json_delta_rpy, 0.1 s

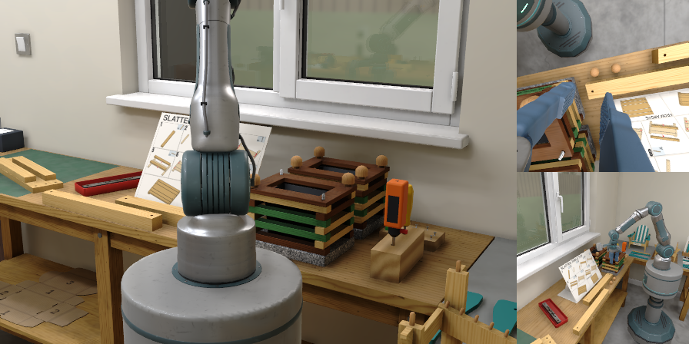R 506 143 200, 0 -1 -100, 74 67 -1, 45. Base. Camera -1107 -351 647, 94 22 -27, 23 -97 0

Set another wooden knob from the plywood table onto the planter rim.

{"arm": {"position": {"x": -0.4, "y": 12.9, "z": -20.9}, "rotation": {"roll": -0.1, "pitch": 0.0, "yaw": 4.7}}}
